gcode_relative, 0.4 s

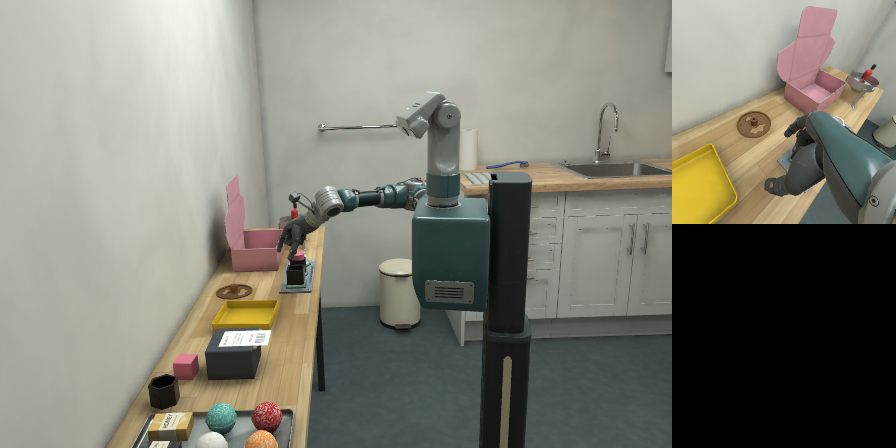R 537 -298 971, 36 30 -88, 65 -76 1, 49, tips 15 3 125, 15 90 125, 6 44 74, -10 40 66, -21 39 59. Base. Camera 8 1229 1501, 22 -94 -27, -97 -22 -4

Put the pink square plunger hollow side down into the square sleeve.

G91 G1 X8.4 Y45.5 Z-3.5 A-2.8 B3.7 C13.7 S49.3
